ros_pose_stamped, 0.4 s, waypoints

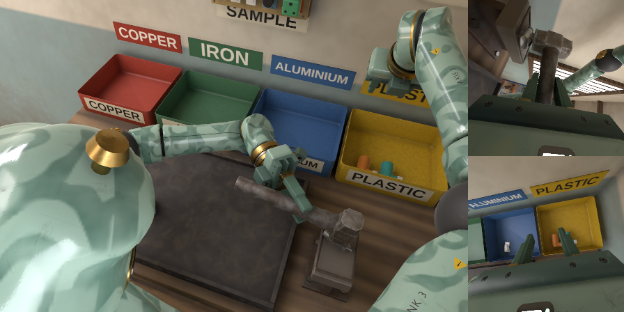R 739 -218 251, 50 7 -86, 16 -99 1, 48. L 448 -151 149, -63 -78 -4, 3 -9 100, 30. Base. Camera 86 -189 711, 58 29 -76, 45 -89 0
right_pose: {position: {x: 0.7385, y: -0.2180, z: 0.2511}, orientation: {x: -0.961, y: -0.081, z: -0.262, w: 0.016}}
right_gripper: {position: 0.0483}
left_pose: {position: {x: 0.4480, y: -0.1514, z: 0.1486}, orientation: {x: 0.690, y: -0.214, z: -0.257, w: 0.642}}
left_gripper: {position: 0.0297}
base: {forward: 0.0000, left: 0.0000, turn_left: 0.000}

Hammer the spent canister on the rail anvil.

right_pose: {position: {x: 0.7356, y: -0.2176, z: 0.2537}, orientation: {x: -0.961, y: -0.081, z: -0.264, w: 0.016}}
left_pose: {position: {x: 0.4435, y: -0.1499, z: 0.2485}, orientation: {x: 0.633, y: -0.304, z: -0.165, w: 0.692}}
left_gripper: {position: 0.0002}
